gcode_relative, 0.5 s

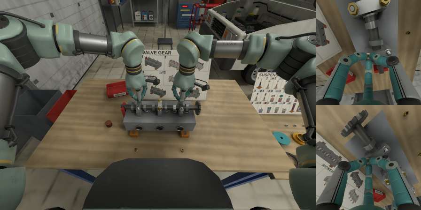R 506 -111 1013, 0 0 -100, -36 93 0, 7, tips 0 -11 146, 11 5 146, -9 7 146. L 508 89 1013, 0 0 -100, -97 -25 0, 7, tips 0 11 146, 10 -6 146, -10 -6 146. Base. Head 0 48. Camera 106 -1 1415, 67 0 -75, 0 -100 0

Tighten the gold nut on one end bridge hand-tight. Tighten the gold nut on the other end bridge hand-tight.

T1 G91 G1 X-0.5 Y0.2 Z0.1 A-0.1 B0.0 C-12.9 S10.9
T1 M100 (thumb) 0.0 4.6 -3.8
T1 M100 (index) -6.9 -2.7 -5.7
T1 M100 (middle) 4.6 -3.2 -6.1
T2 G91 G1 X0.0 Y1.0 Z-0.1 A-0.1 B0.0 C-12.6 S12.6
T2 M100 (index) 0.6 1.4 0.9
